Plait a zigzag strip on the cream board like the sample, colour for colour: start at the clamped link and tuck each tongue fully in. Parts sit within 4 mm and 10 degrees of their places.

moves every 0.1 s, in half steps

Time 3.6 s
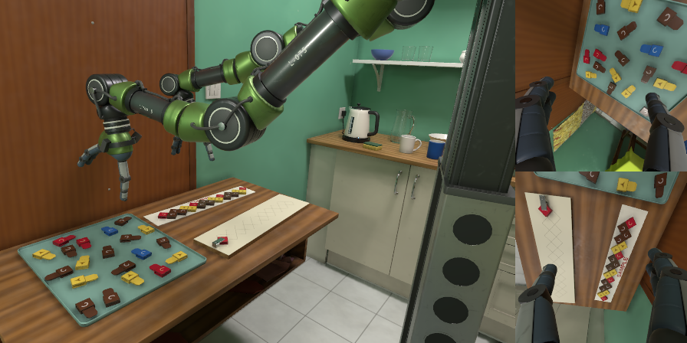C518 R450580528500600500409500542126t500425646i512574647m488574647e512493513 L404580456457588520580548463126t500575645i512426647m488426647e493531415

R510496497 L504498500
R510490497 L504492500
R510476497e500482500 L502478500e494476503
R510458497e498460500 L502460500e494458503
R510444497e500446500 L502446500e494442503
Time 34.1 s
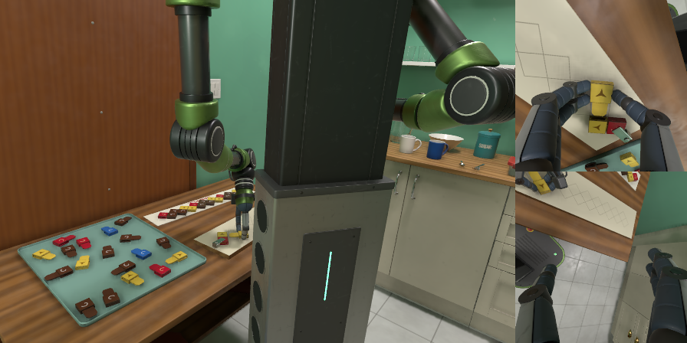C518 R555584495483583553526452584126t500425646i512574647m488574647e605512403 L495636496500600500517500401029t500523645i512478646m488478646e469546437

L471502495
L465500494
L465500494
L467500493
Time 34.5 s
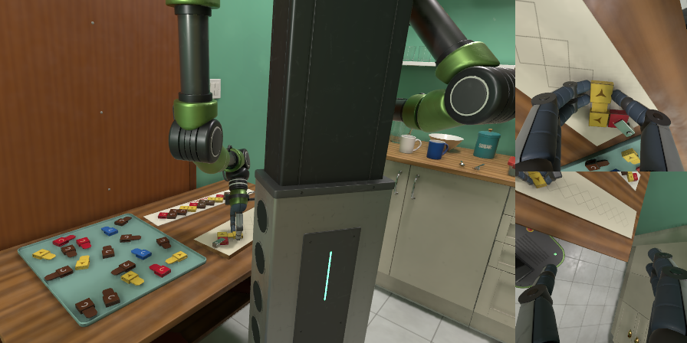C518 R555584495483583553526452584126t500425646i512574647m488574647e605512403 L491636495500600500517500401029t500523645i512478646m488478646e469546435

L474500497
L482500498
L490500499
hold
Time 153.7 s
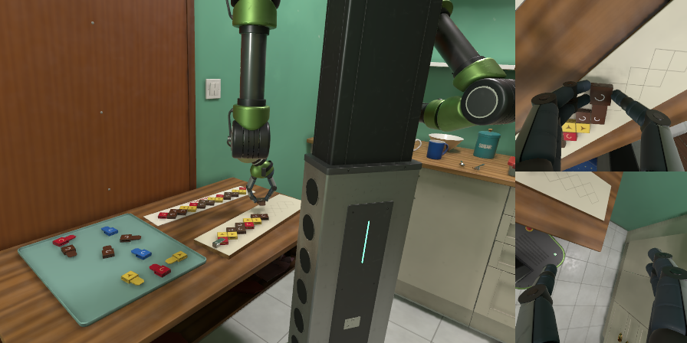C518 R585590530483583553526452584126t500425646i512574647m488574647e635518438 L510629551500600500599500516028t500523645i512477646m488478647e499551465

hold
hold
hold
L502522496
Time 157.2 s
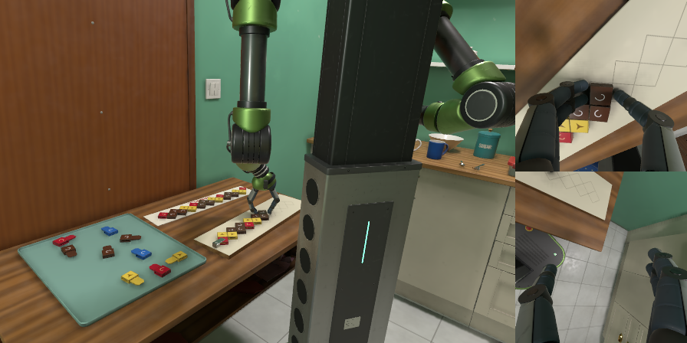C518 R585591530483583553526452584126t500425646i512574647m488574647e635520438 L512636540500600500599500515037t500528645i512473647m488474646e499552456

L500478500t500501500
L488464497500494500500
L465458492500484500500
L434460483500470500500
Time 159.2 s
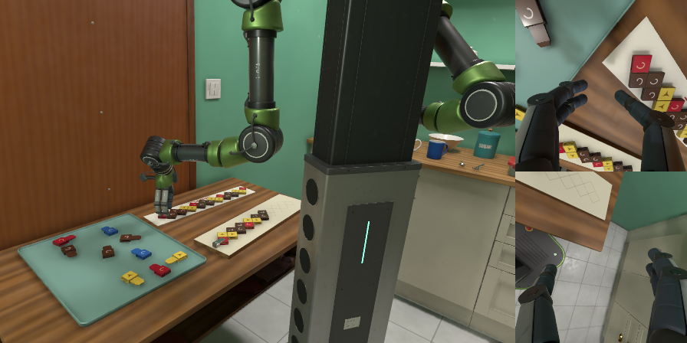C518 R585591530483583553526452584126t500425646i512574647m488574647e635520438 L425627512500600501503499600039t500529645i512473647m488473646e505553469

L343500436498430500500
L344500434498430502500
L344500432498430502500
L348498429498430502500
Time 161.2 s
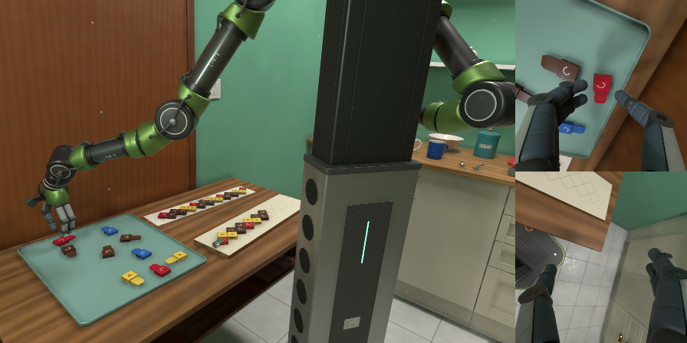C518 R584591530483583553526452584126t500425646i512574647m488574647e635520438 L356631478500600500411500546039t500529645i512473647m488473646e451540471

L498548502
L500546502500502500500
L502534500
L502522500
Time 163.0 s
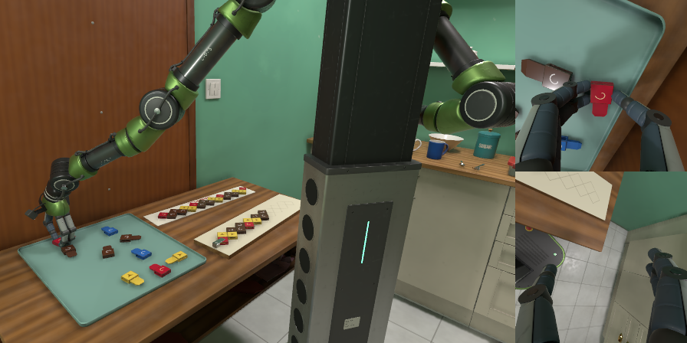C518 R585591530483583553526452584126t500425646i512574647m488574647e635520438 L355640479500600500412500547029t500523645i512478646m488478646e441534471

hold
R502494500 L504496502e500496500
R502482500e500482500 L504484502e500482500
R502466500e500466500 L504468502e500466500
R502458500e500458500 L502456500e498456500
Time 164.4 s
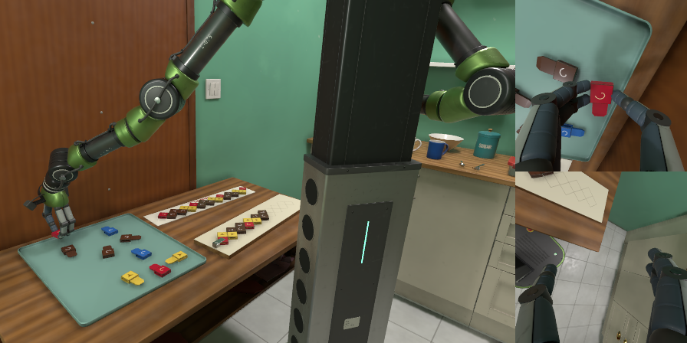C518 R584583530483583553526451584126t500425646i512574647m488574647e635512439 L356632479500600500412500547029t500523645i512477646m488478646e442527471

L529480511500518500500
L550476519500532500500
L581474528500552500500
L604476536500568500500
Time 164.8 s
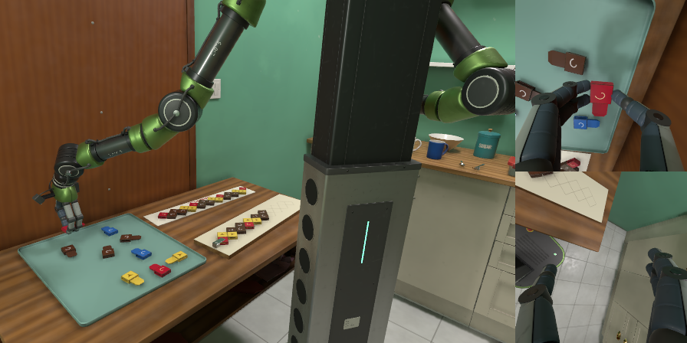C518 R584583530483583553526451584126t500425646i512574647m488574647e634512438 L364629482500600500423500564029t500523645i512477646m488478646e453535471

L621482542502578500500
L627488545502584500500
L629494547502586500500
L629498547500586500500
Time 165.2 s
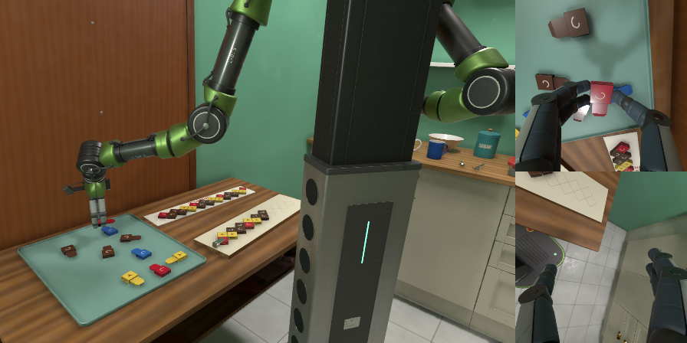C518 R585583530483583553526451584126t500425646i512574647m488574647e634512438 L385627489500600500460500592029t500523645i512477646m488478646e471542471

L629498547500586500500
L629500547500586498500
L629500547502586498500
L629500547502586498500
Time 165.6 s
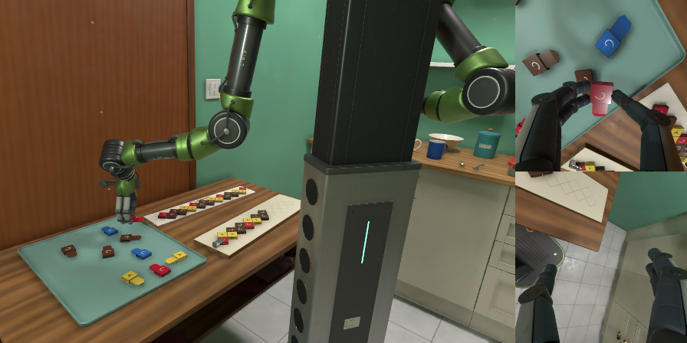C518 R585583530483583553526451584126t500425646i512574647m488574647e634512438 L406627497499600500508500600029t500523645i512477646m488478646e485545472

L629500547502586498500
L629500547500584498500
L629500547500584498500
L629500545500584498500
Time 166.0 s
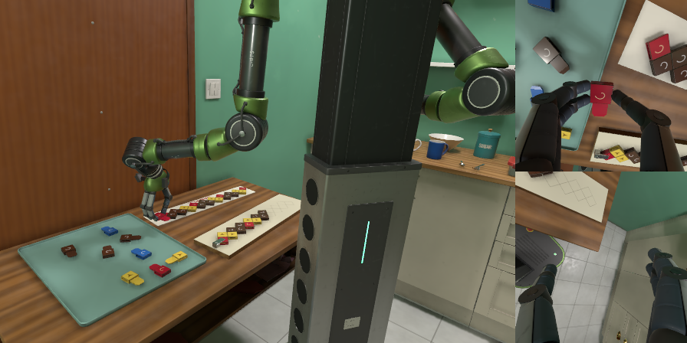C518 R585583530483583553526452584126t500425646i512574647m488574647e634512438 L427627505499600500554501584029t500523645i512477646m488478646e497546471

L629500545500586498500
L627500545500586498500
L627500545500586498500
L627500545502584498500
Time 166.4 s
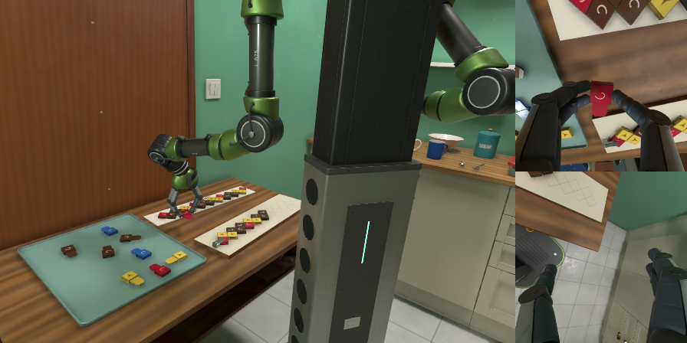C518 R585583530483583553526452584126t500425646i512574647m488574647e634512438 L448627512499600499587501549029t500523645i512477646m488478646e506546468

L627500545502584498500
L625500545502582498500
L621500544500580498500
L615500542500576500500
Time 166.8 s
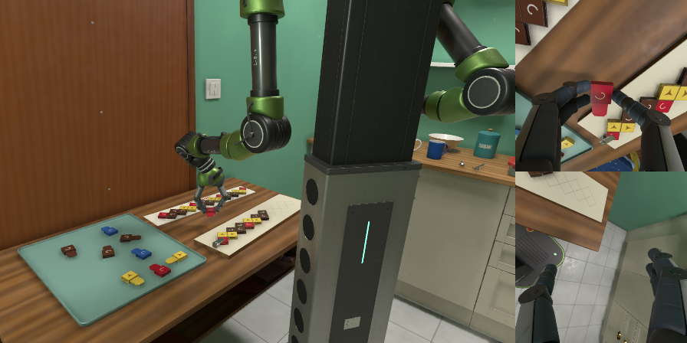C518 R585583530483583553526452584126t500425646i512574647m488574647e634512438 L468627520500600499600500504029t500523645i512477646m488478646e509545461

L611500539500574500500
L609500539502572498500
L607500539502570498500
L607500539502570498500
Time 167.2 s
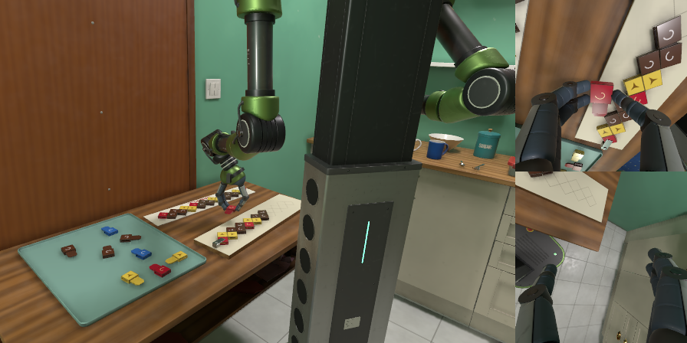C518 R585583530483583553526452584126t500425646i512574647m488574647e634512438 L486627526499600500593501463029t500523645i512477646m488478646e505545458

L607500541502570498500
L611500541502572498500
L615500542504574498500
L619500544504578498500
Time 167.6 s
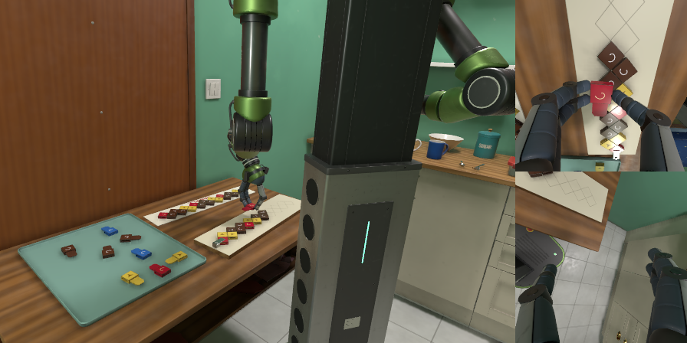C518 R585583530483583553526452584126t500425646i512574647m488574647e634512438 L505627532499600501570501429029t500523645i512477646m488478646e500546461

L621504546504582498500
L624510548502582498500
L615516544500576500500
L600522538498564500500
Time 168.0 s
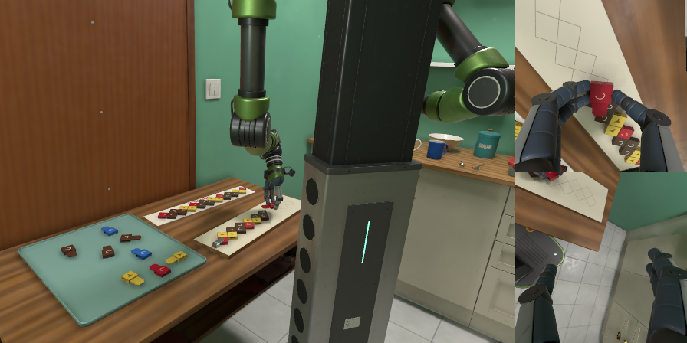C518 R585583530483583553526452584126t500425646i512574647m488574647e634512438 L524629540500600502531502405029t500523645i512477646m488478646e499546474

L571524527496546500500
L544522516496528500500
L521514506
hold
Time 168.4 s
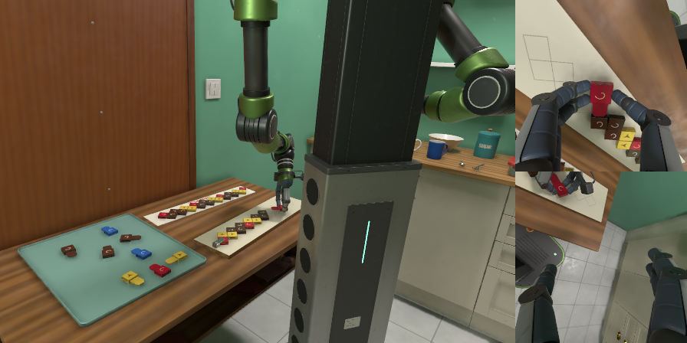C518 R585584530483583553526452584126t500425646i512574647m488574647e634512438 L532632542500600500515500401029t500523645i512477646m488478646e503545484

hold
hold
hold
hold
L496506498
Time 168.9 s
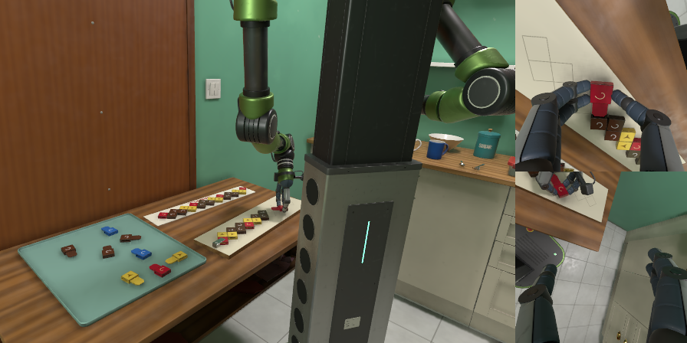C518 R585583530483583553526452584126t500425646i512574647m488574647e634512438 L532632542500600500515500401029t500523645i512477646m488478646e503545484

L492512499
L490518497
L490518497
L490516497
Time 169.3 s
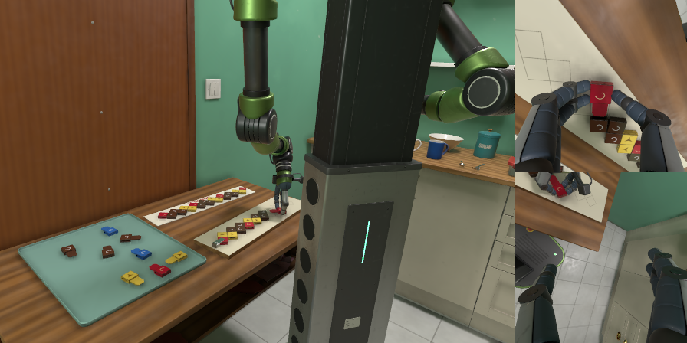C518 R585583530483583553526452584126t500425646i512574647m488574647e634512438 L530635542500600500515500401029t500523645i512477646m488478646e503545485

L488514497
L483510496
L478504496
L471500495
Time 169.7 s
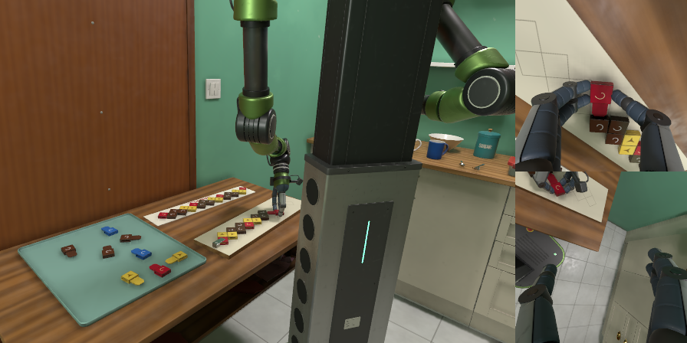C518 R585584530483583553526452584126t500425646i512574647m488574647e634512438 L528636542500600500515500401029t500523645i512477646m488478646e503545484

L465500494
L465500492
L467500493
L473500495
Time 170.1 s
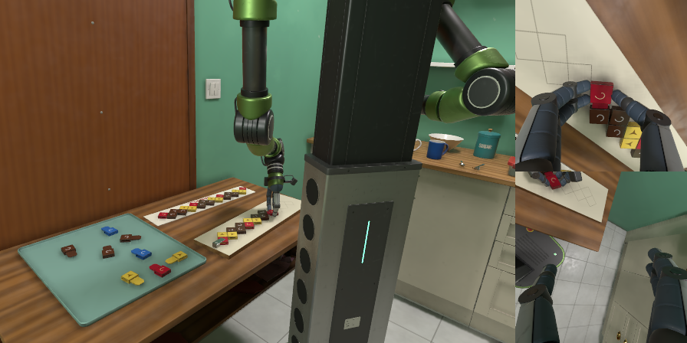C518 R585583530483583553526452584126t500425646i512574647m488574647e634512438 L522636541500600500515500401029t500523645i512477646m488478646e501546482

L480500498
hold
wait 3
Lt500498500i500502500m500502500
Lt500501500i500501500m500501500
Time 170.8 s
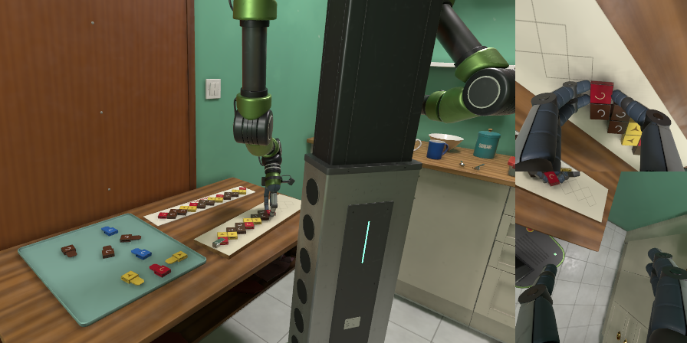C518 R585583530483583553526452584126t500425646i512574647m488574647e634512438 L520636541500600500515500401029t500523645i512477646m488478646e501546481

Lt500501500i500498500m500498500
Lt500503500i500497500m500497500
Lt500503500i500496500m500496500
hold
Li500497500
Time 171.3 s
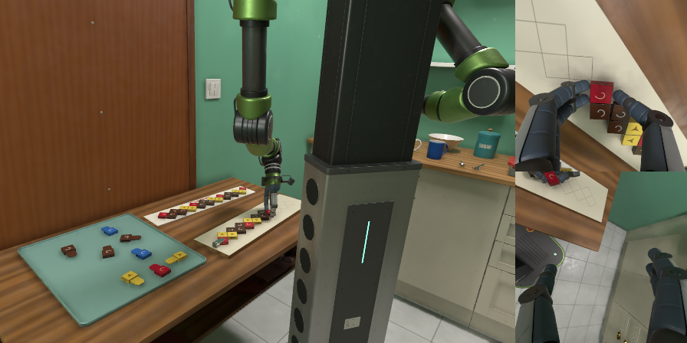C518 R585583530483583553526452584126t500425646i512574647m488574647e634512438 L520636541500600500515500401036t500527645i512474646m488474646e501546481

Lm500498500
L500494498t500508500i500491500m500490500
L500484498t500519500i500484500m500480500
L498478498t500522500i500480500m500479500
L496476496t500516500
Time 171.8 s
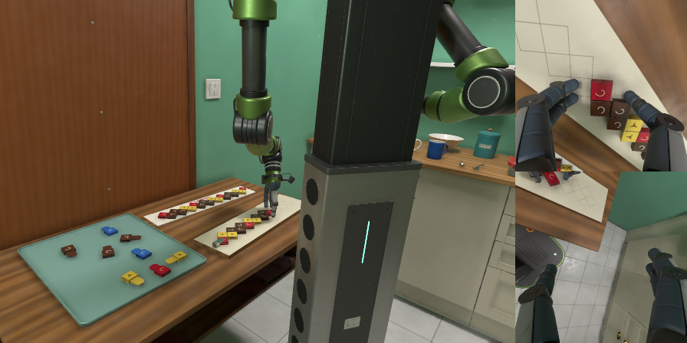C518 R585583530483583553526452584126t500425646i512574647m488574647e634512438 L520634540500600500515500401071t500545646i512458647m488456647e501546480

L489480491502500500500t500507500m500493500
L480486484
L474494479504500500500
L467498473504498502500
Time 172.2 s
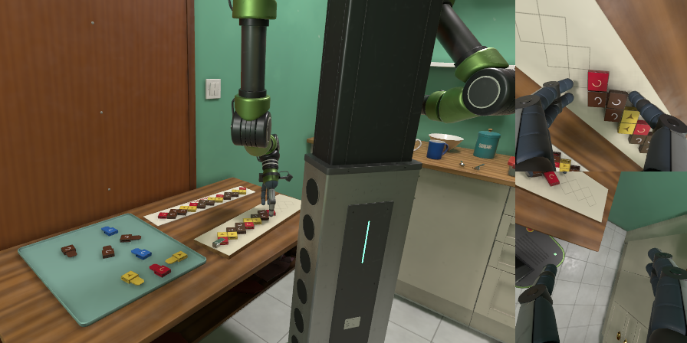C518 R585583530483583553526452584126t500425646i512574647m488574647e634512438 L517632538500600501515501401080t500549646i512452646m488452647e499546476

L469500475504498502500
L474500479504498502500
L485502488
hold
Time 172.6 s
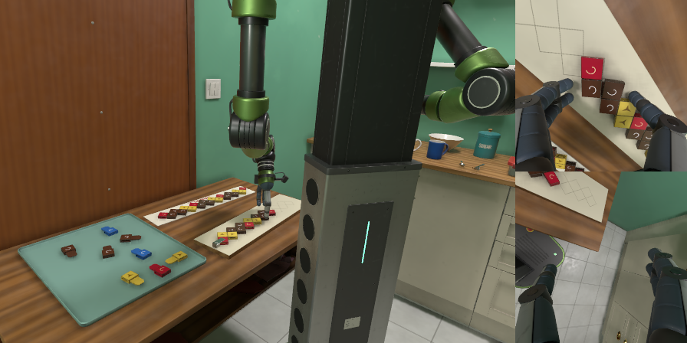C518 R585583530483583553526452584126t500425646i512574647m488574647e634512438 L513632535500600504516504401080t500549646i512452646m488452647e498546471

L498500498
hold
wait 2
L498508500498500498500
L498516502494500499500
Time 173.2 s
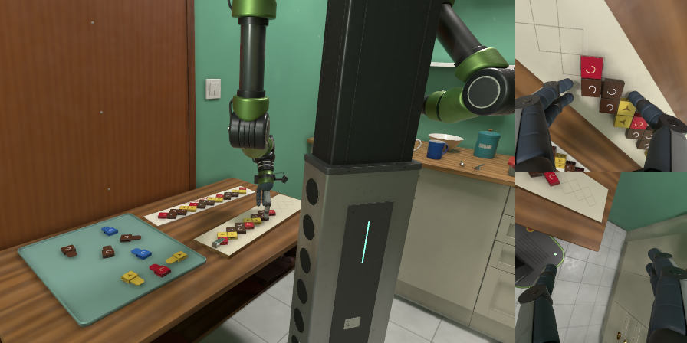C518 R585583530483583553526452584126t500425646i512574647m488574647e634512438 L513632535499600503516503401080t500549646i512452646m488452647e498546470

L498520502
L498518504
L500514502498500500500
L500510502
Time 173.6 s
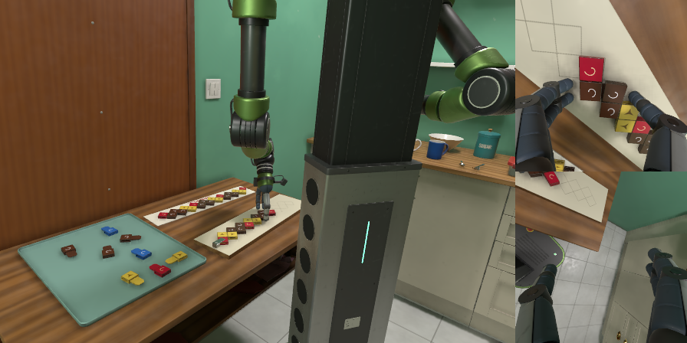C518 R585583530483583553526452584126t500425646i512574647m488574647e634512438 L513635535500600501517501401080t500549646i512452646m488452647e499546474

L500506500
hold
hold
Lt500496500i500505500m500504500
Lt500490500m500510500
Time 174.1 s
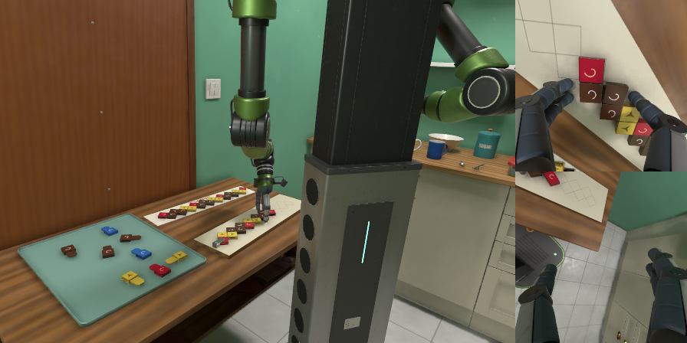C518 R585583530483583553526452584126t500425646i512574647m488574647e634512438 L513636535500600500517500401079t500548646i512453646m488453647e499546474

Lt500495500i500505500
Lt500495500i500505500m500505500
Lt500496500i500505500m500503500
Lt500499500i500501500m500501500
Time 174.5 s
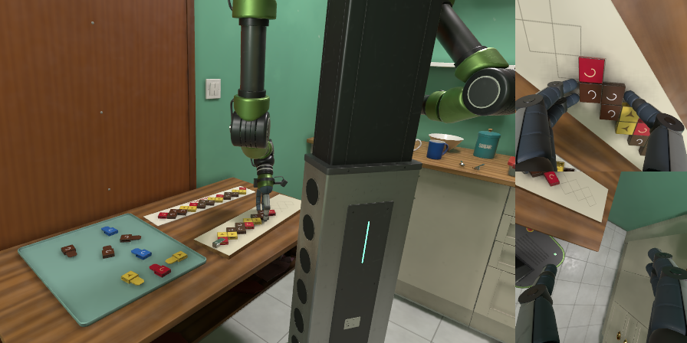C518 R585583530483583553526452584126t500425646i512574647m488574647e634512438 L513636535500600500517500401064t500541646i512459646m488461647e499546474

Lt500496500i500502500m500504500
hold
Li500502500
Lt500497499i500502500m500504499
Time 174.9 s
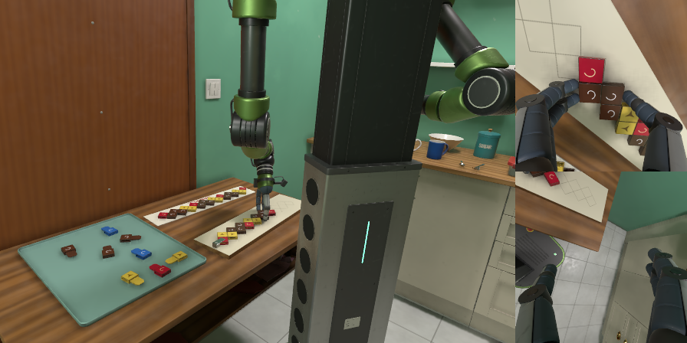C518 R585583530483583553526452584126t500425646i512574647m488574647e634512438 L513636535500600500517500401062t500540646i512460646m488462647e499546474

Lm500503500
Lt500499500i500501500m500501500
Lt500501500i500499500m500499500
Lt500503501i500497500m500498500
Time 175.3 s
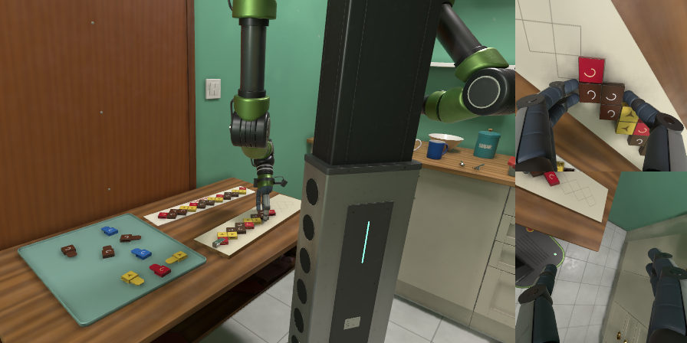C518 R585583530483583553526452584126t500425646i512574647m488574647e634512438 L513636535500600500517500401063t500540645i512460646m488461647e499546474

Lt500504500i500496500m500496500
hold
Lm500497500
hold
L500498500
L500492500
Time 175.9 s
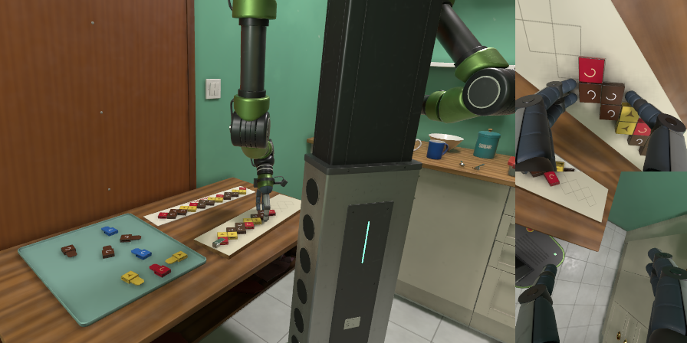C518 R585583530483583553526452584126t500425646i512574647m488574647e634512438 L513636535500600500517500401070t500544645i512457646m488457647e499546474

L500484498
L500474498502500500500
L500470498506500501500
L500476500
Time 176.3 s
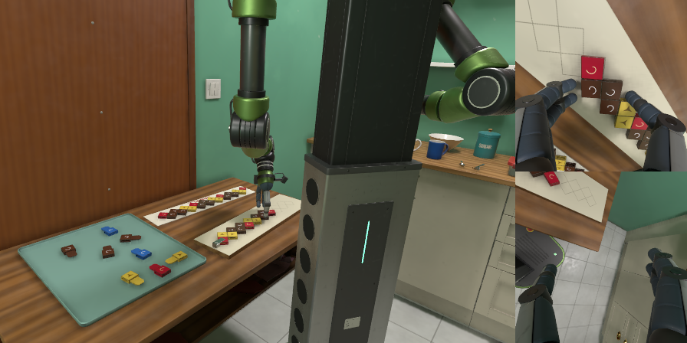C518 R585583530483583553526452584126t500425646i512574647m488574647e634512438 L513632535500600502517502401070t500544645i512457646m488457647e499546472

hold
L500496500502500500500
hold
hold
L488490497508502499500t500496500i500504500m500504500
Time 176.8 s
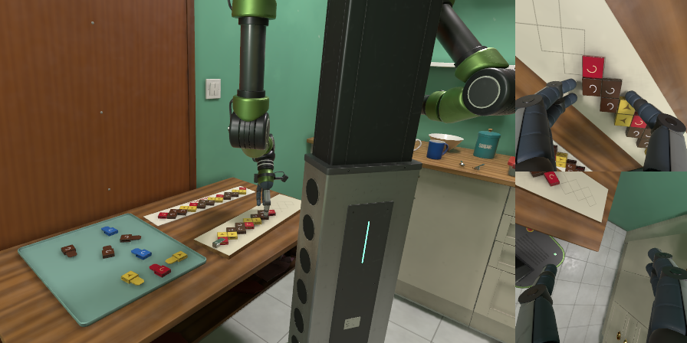C518 R585583530483583553526452584126t500425646i512574647m488574647e634512438 L513631535499600503516503401070t500544645i512457646m488457647e498546471

L471480495516504498500t500488500i500512500m500512500
L434472487522512500500t500488500i500512500
L399472476522516504500t500488500i500512500m500512500
L368478463517522508500t500497500i500502500m500502500
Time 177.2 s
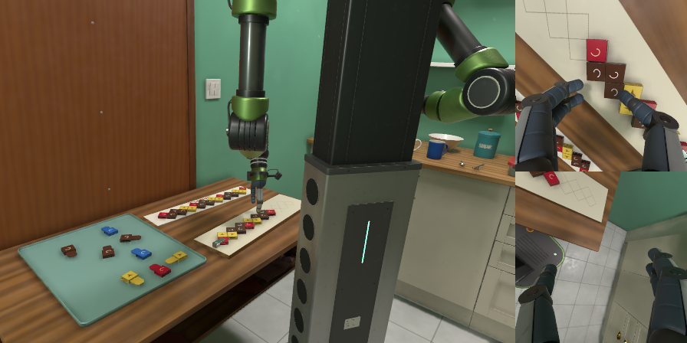C518 R585584530483583553526452584126t500425646i512574647m488574647e634512438 L505628534500599513512513402048t500533645i512468647m488468647e498546461

L350486453509524513500t500496499i500503499m500503499
L345494442499524514500t500499500i500501500m500501500
L346498431491524515500t500496500i500503500m500504500
L355502422485524512500t500499500m500502500
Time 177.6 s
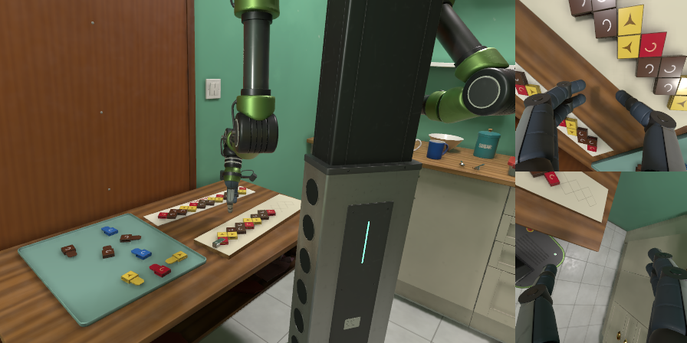C518 R585583530483583553526452584126t500425646i512574647m488574647e634512438 L480626526497599517497516401042t500529645i512470646m488471647e503545454

R500500500 L363502416483524508500t500498500m500502500
L372504411480522504500t500501500i500501500
L382504406482520502500t500500501
L391504403484520500500
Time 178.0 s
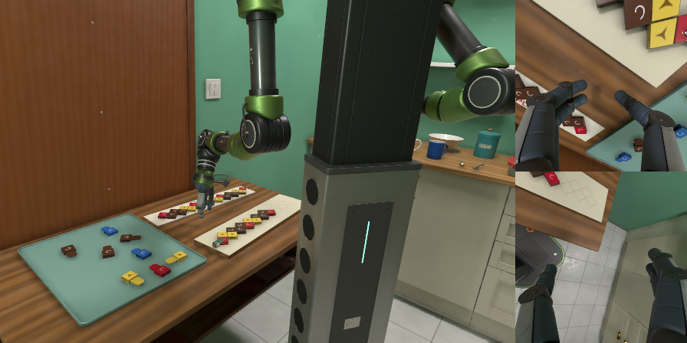C518 R585583530483583553526452584126t500425646i512574647m488574647e635512438 L459626511496600508484507401039t500529645i512472646m488473647e509544456

L399504400488520497500
L407502397490520497500
L415502392492518497500t500500499
L422500389494518499500
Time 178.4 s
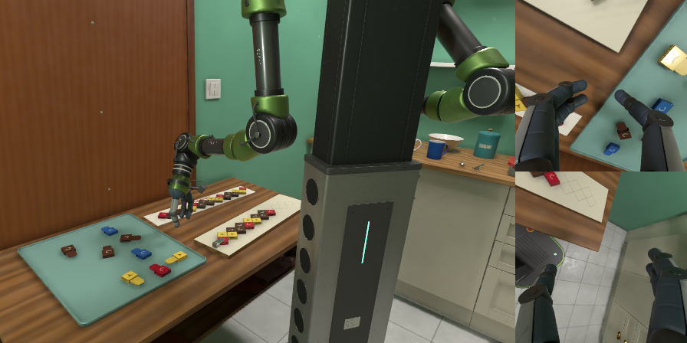C518 R585583530483583553526452584126t500425646i512574647m488574647e635512438 L443627495500600503474503404039t500528646i512472646m488473647e513544460

L428500385496518500500
L436500382496518500500
L441500379496518502500
L449500379496518502500
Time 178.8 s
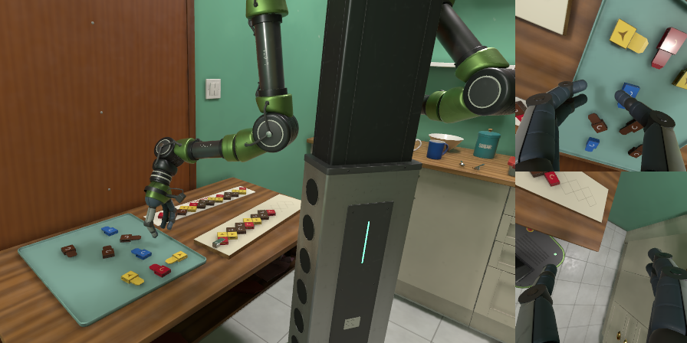C518 R585583530483583553526452584126t500425646i512574647m488574647e635512438 L432627476501600502464502407039t500528645i512472646m488473647e516544465

L455502376498518502500
L461504373498518502500
L469506373498518502500
L478506382496518500500
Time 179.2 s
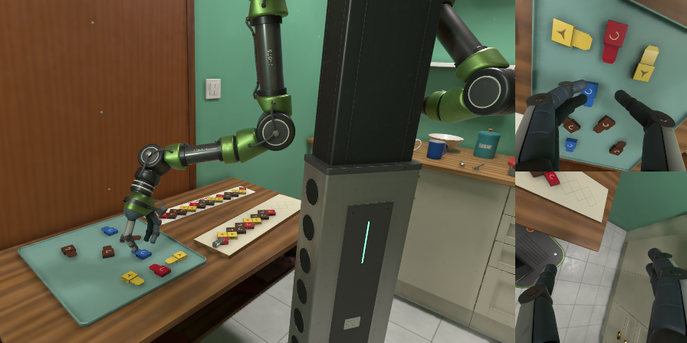C518 R585583530483583553526452584126t500425646i512574647m488574647e635512438 L425627455500600502455502411039t500528645i512472646m488473647e515545471

L485508395496516500500
L490510419496512500500
L496512440498508502500
L499508466
